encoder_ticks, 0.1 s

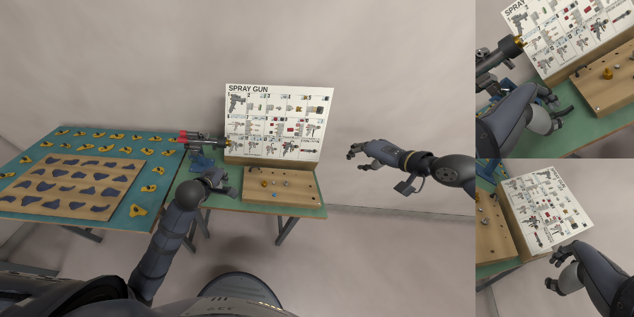R joints 52 85 -62 111 85 -24 -18, 546 -363 972, 41 1 -91, 72 60 33, 30, tips 15 24 125, 24 69 126, 6 69 125, -10 40 66, -22 39 60. L joints 1 9 -22 134 -3 -84 28, 449 105 874, 18 -16 -97, -98 -1 -18, 22, tips 15 -28 124, 24 -65 125, 6 -66 125, -10 -40 66, -21 -39 59. Torso joints 684. Base. Camera 128 8 1394, 67 8 -74, 12 -99 0
2644,3016,1342,3308,3013,1776,1845,30,15,24,125,24,69,126,6,69,125,-10,40,66,-22,39,60,2056,2155,1797,3567,2009,1093,2370,22,15,-28,124,24,-65,125,6,-66,125,-10,-40,66,-21,-39,59,684,0,0,2048

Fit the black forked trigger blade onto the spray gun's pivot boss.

2644,3016,1342,3308,3016,1776,1842,30,15,24,125,23,70,126,6,69,125,-10,40,66,-21,39,60,2184,2117,1664,3480,1866,909,2459,22,15,-29,124,24,-65,125,6,-65,125,-10,-40,66,-21,-39,59,683,0,0,2048
